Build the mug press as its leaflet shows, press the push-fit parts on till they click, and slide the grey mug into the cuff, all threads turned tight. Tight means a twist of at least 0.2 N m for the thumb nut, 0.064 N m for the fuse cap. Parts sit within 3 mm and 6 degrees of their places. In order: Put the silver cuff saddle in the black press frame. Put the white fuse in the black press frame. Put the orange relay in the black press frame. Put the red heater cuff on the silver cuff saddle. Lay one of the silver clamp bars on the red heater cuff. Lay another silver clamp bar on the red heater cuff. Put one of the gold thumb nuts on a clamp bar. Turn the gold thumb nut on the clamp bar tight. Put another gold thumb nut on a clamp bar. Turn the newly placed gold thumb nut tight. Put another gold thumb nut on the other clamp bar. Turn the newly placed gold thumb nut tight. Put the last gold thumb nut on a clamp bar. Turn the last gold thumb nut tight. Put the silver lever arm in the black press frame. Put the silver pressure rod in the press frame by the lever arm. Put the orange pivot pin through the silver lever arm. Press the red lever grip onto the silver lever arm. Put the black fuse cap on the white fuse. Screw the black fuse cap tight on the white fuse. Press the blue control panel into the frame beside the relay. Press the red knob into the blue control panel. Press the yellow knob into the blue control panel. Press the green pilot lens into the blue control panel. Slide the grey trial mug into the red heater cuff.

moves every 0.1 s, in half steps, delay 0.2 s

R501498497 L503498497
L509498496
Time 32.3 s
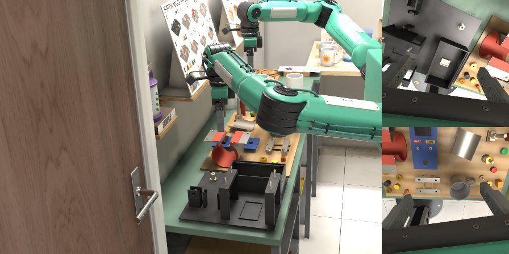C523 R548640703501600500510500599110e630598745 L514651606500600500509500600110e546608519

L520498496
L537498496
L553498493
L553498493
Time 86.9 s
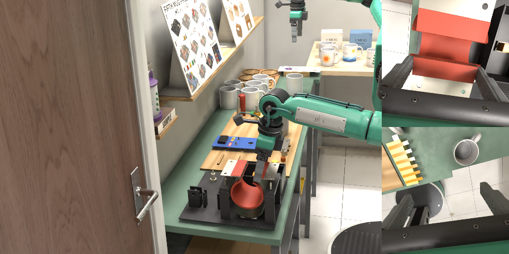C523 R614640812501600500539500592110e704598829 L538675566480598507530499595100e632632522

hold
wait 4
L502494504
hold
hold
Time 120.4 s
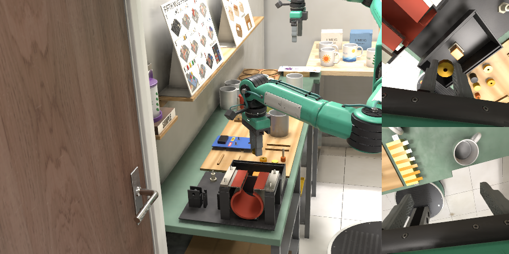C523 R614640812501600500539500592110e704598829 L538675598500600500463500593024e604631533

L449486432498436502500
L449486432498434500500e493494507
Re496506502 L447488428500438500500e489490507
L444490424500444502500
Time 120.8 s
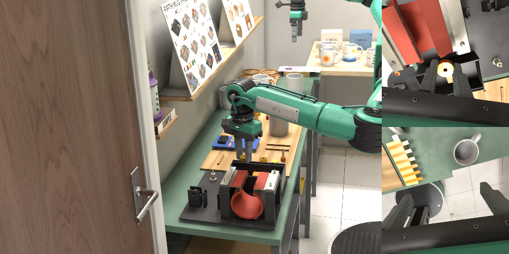C523 R614640812501600500539500592110e704598829 L527673583500600501425500566024e605631532

L447498428498456502500
L456508439498470502500
L471512461498484502500
L488510483
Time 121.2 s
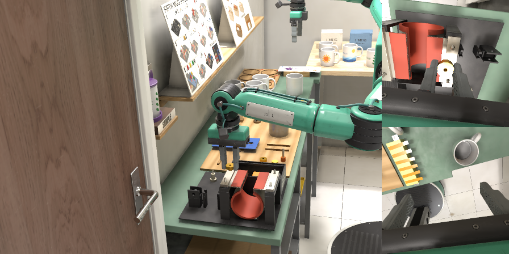C523 R614640812501600500539500592110e704598829 L516672568500600501406500534024e602630534

L498504496
L502500500500500500500
hold
hold
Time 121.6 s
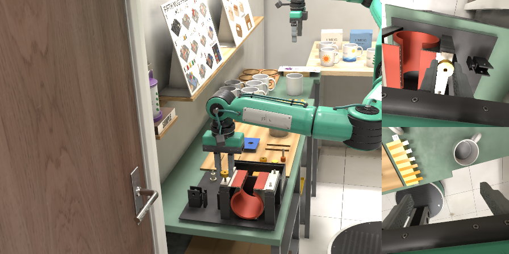C523 R614640812501600500539500592110e704598829 L513674564500600501405499530024e601630535

hold
hold
hold
L504496503
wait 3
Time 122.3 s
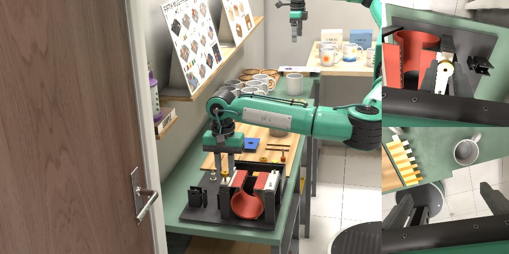C523 R614640812501600500539500592110e704598829 L513674565500600501405500530024e601630535

L500502502
L500504502
L502506500
L502504500
L502504500
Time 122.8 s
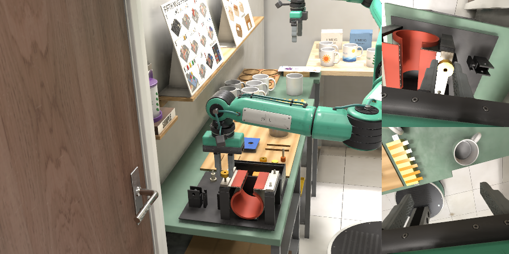C523 R614640812501600500539500592110e704598829 L513675565500600501405500530024e601630535

L502506502
L502510502
L502512500
L504508500
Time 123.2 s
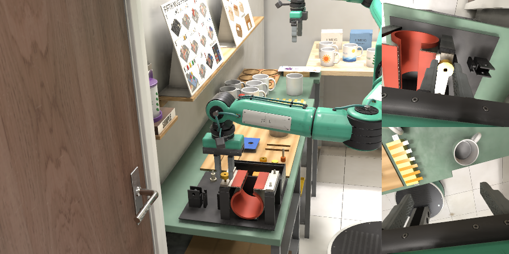C523 R614640812501600500539500592110e704598829 L513676565500600501405500530024e601630535

hold
hold
L502504500500542500500
L502504500500586502500
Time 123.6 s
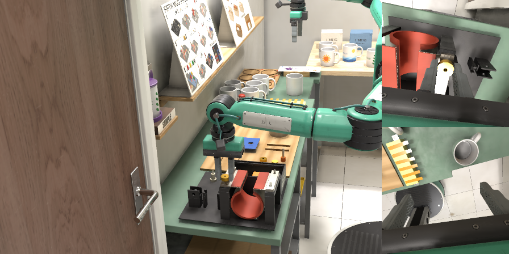C523 R614640812501600500539500592110e704598829 L513678565500600501405499530024e601630535

L502504500502606502500
L502502500502608500500
L502502500500608500500
L502502500500608502500
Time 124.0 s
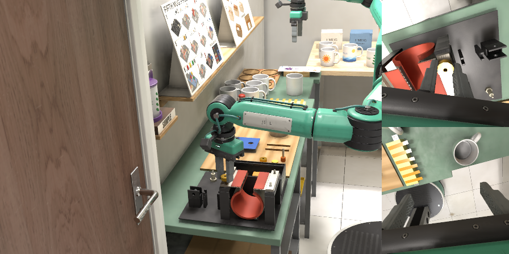C523 R614640812501600500539500592110e704598829 L513678565500600501436499576024e601631535

L502502500500608502500
L502502500500610500500
Re498500500 L502502500502610500500e498494502
L502502502502610502500
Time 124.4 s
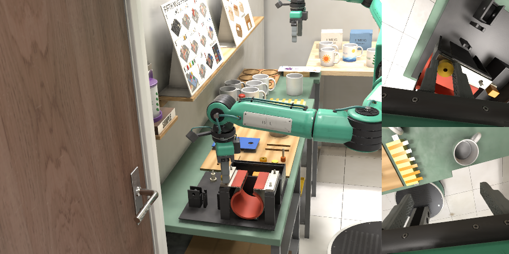C523 R614640812501600500539500592110e704598829 L513678565499600501507499600024e601631535

L502502502502608502500
L502502502500608500500
L502502502500608500500
L502502502502608500500
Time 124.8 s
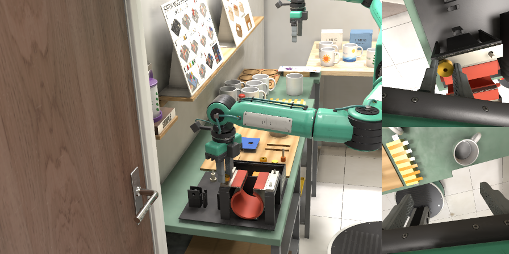C523 R614640812501600500539500592110e704598829 L513678565499600501574500567024e601630535

L502502502502608502500
L502502502502608502500
L502502502500610500500
L502502502500608502500
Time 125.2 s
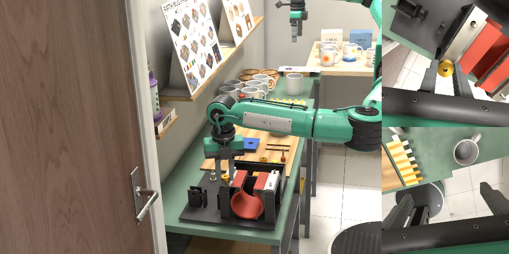C523 R614640812501600500539500592110e704598829 L513678565499600501600501497024e601631535

Re500500500 L502502502502608502500e498494500
L502502502500608500500
L502502502500608502500
L504502501502608502500
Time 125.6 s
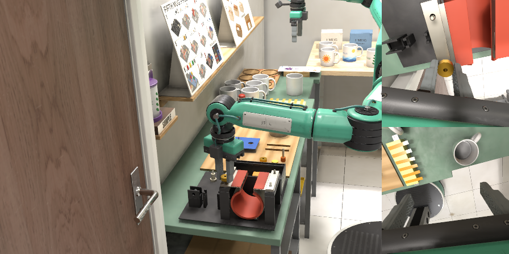C523 R614640812501600500539500592110e704598829 L513678565500600501569501428024e601631535

L504502501502608500500
L504502501502600500510
L504502501502566500500
hold
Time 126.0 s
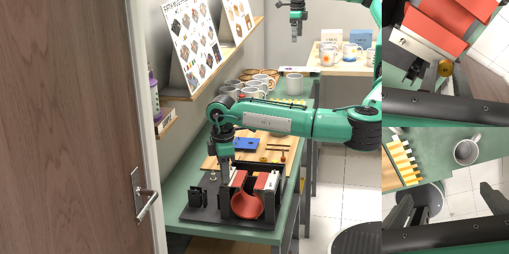C523 R614640812501600500539500592110e704598829 L513678565500600501500501400024e601631535

hold
L502496500500492502500
L502496500500454500500
L502498500500410500500
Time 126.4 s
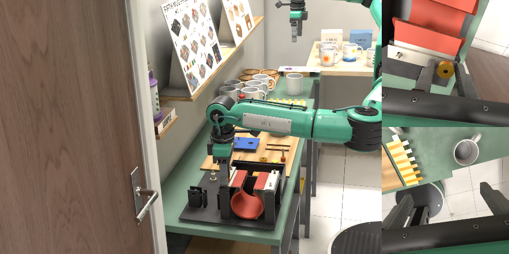C523 R614640812501600500539500592110e704598829 L513678565500600502480501402034e601631535

L502498502500388500500
L502498500500384500500
L502498500500384498500e497496504
L502498500500384498500
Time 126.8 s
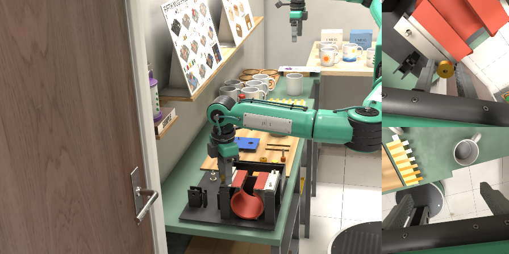C523 R614640812501600500539500592110e704598829 L513678565499600502541502409034e601631534

L502496502500382500500
L502498502500382500500
L502498500500384498500
L502498500500384498500
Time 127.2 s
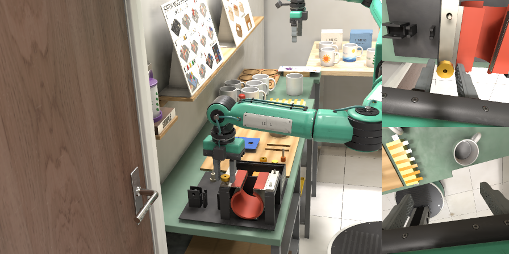C523 R614640812501600500539500592110e704598829 L513678565499600502595501470034e601631534

L502498500500384498500
Re496498499 L502498500500384500500e496494502
L502498500498384500500
L502496502500382500500
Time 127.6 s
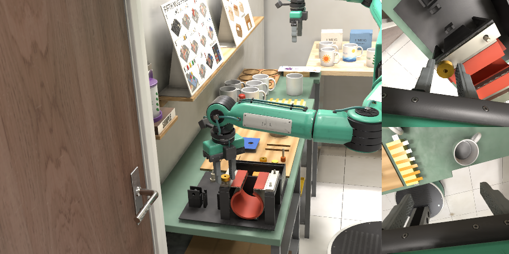C523 R614640812501600500539500592110e704598829 L513679565500600502586499550034e601631535

L504498501500384498500
L502498500500384498500
L502498500500384500500
L502496500500382500500
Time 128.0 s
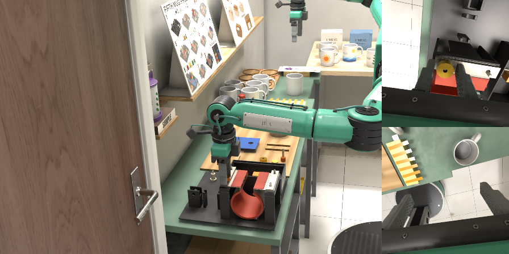C523 R614640812501600500539500592110e704598829 L513679565500600501520499598034e601631534

L504498500500384500500
L502498502500384500500
Re496500499 L502498502500384500500e496494502
L502496500500384498500
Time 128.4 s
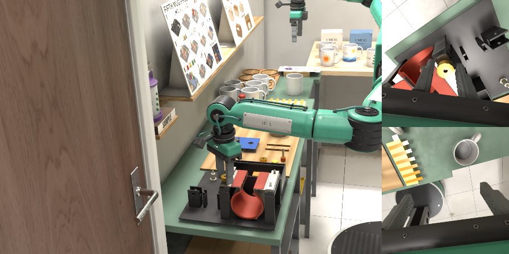C523 R614640812501600500539500592110e704598829 L513679565499600501441499580034e601631535

L502494500500384500500
L504500501500384500500
L502498500500384500500
L502498500500392500500
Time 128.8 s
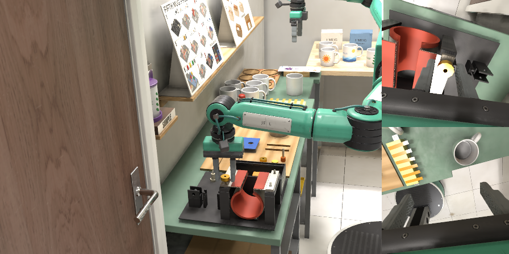C523 R614640812501600500539500592110e704598829 L513678565500600501400500510034e601630535

L502498502500430500500
L502498502500472500500
hold
L502498500500500500466
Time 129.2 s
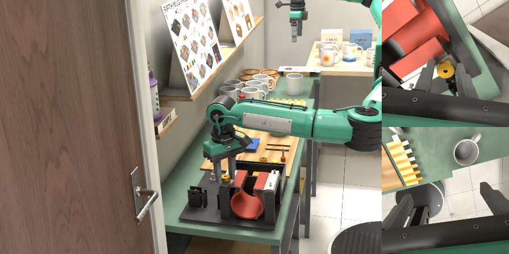C523 R614640812501600500539500592110e704598829 L513678565500600501414500450034e601631535

hold
hold
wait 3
L504498500500548500500
L504498500500594500500
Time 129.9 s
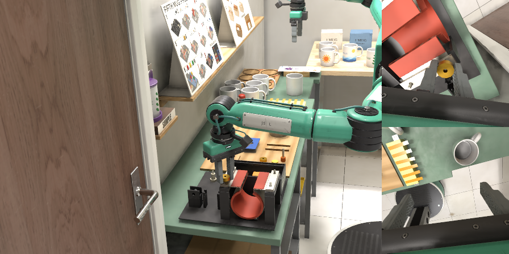C523 R614640812501600500539500592110e704598829 L513678565500600501414500449026e601631535

L502498500500614502500
L502498500500616502500e499496504
L502498500500618502500
L502496500500616502500
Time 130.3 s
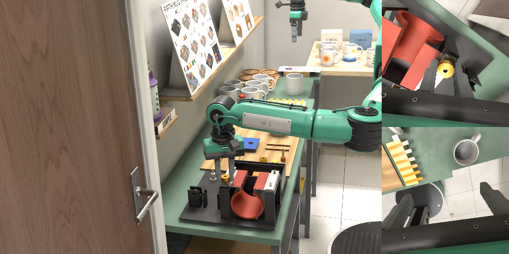C523 R614640812501600500539500592110e704598829 L513679565500600501400500499026e601631535

L502496500500616502500
L502496500502616502500
L502496500502616502500
L502496500500616502500
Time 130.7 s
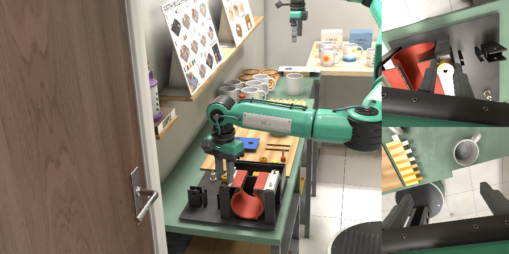C523 R614640812501600500539500592110e704598829 L513679565500600501433499574026e601631535

L502496500500616502500
Re496498499 L502496500500616500500e496494502
L502496500500616500500
L502496502500618502500
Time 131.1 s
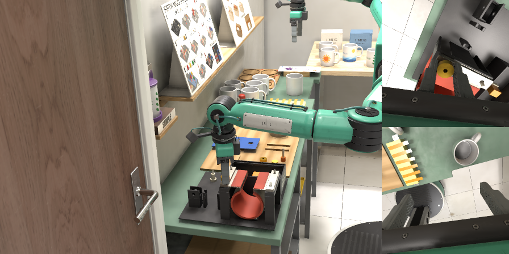C523 R614640812501600500539500592110e704598829 L513679565499600501510499600026e601631534

L502496502500618502500
L502496502500616502500
L502496502500616500500
L502496502500616502500
